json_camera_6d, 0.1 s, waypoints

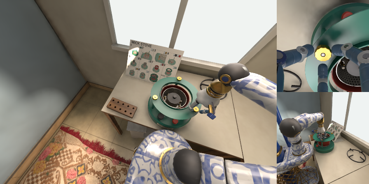R 305 84 541, 2 56 83, -71 -58 40, 35, tips 0 -25 146, 22 13 146, -22 13 146. Base. Camera 1514, -1 -56 -83
{"arm": {"position": [0.305, 0.084, 0.541], "rotation": [-0.706, 0.596, -0.383, -0.708, -0.580, 0.403], "gripper": 0.035, "thumb": [0.000, -0.025, 0.146], "index": [0.022, 0.013, 0.146], "middle": [-0.022, 0.013, 0.146]}, "base": [0.000, 0.000, 0.000]}

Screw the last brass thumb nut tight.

{"arm": {"position": [0.304, 0.085, 0.542], "rotation": [-0.090, 0.828, -0.553, -0.996, -0.066, 0.063], "gripper": 0.034, "thumb": [0.000, -0.024, 0.146], "index": [0.021, 0.012, 0.146], "middle": [-0.022, 0.012, 0.146]}, "base": [0.000, 0.000, 0.000]}
